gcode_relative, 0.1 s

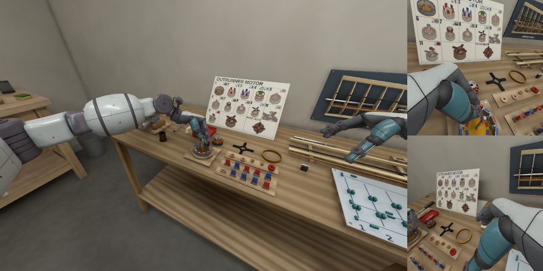R 773 -146 177, -18 65 -74, 97 26 -1, 119, tips 21 -14 152, 30 130 154, 6 130 155. L 755 299 56, -17 -64 -75, -99 12 12, 0, tips 22 -44 154, 25 -63 155, 9 -56 78. Base. Head 29 32. Camera 253 43 438, 74 40 -54, 48 -88 0

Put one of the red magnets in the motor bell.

T2 G91 G1 X0.0 Y0.1 Z-1.3
